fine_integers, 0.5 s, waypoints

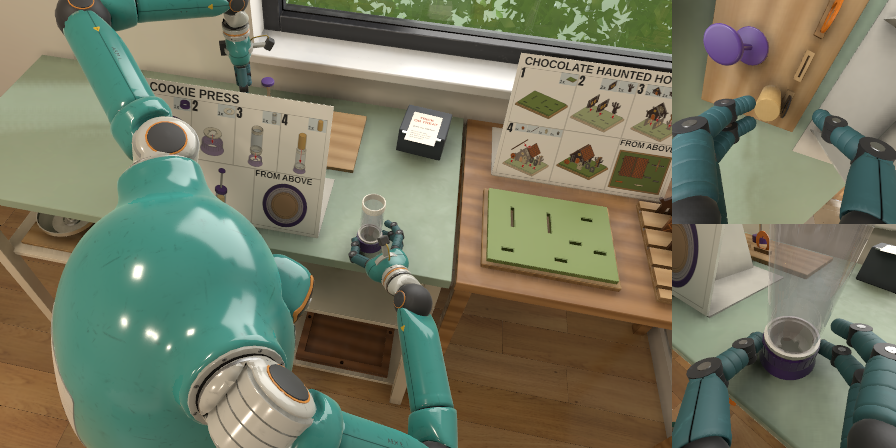R 402 128 26, 12 94 -33, 98 -7 16, 57, tips 0 -28 147, 12 54 146, -12 40 147. L 285 579 159, 1 -1 -100, -28 -96 1, 57, tips 0 38 145, 12 -36 147, -12 -37 146. Base. Camera 6 -465 954, 29 55 -78, 90 -44 3
40173,12840,2610,-14616,-15312,-12088,5737,0,-2761,14727,1152,5409,14648,-1151,3962,14719,28541,57856,15909,31019,-4403,134,5693,0,3776,14511,1152,-3601,14663,-1151,-3652,14616,0,0,0

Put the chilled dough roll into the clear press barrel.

40180,12823,2638,-14612,-15311,-12094,4218,0,-1228,14307,1151,5374,14629,-1152,1623,14316,27017,60849,12826,31286,-1996,183,5690,0,3749,14507,1152,-3607,14665,-1151,-3683,14619,-16,1,1
